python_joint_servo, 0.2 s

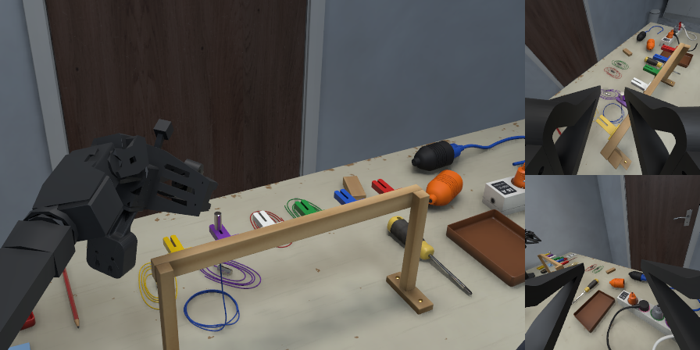R joints -70 -32 137 78 111 78, 268 -500 317, 72 69 -10, 68 -73 -10, 66. L joints 32 -43 131 19 36 151, 300 272 285, 59 -60 -54, -75 -65 -10, 28. Camera -404 472 739, 78 -34 -53, -39 -92 1
right.servo_j([-1.224, -0.563, 2.391, 1.357, 1.943, 1.355])
right.gripper.move(0.066)
left.servo_j([0.567, -0.742, 2.294, 0.323, 0.624, 2.635])
left.gripper.move(0.028)

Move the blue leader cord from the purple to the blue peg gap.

left.servo_j([0.579, -0.651, 2.206, 0.270, 0.750, 2.672])
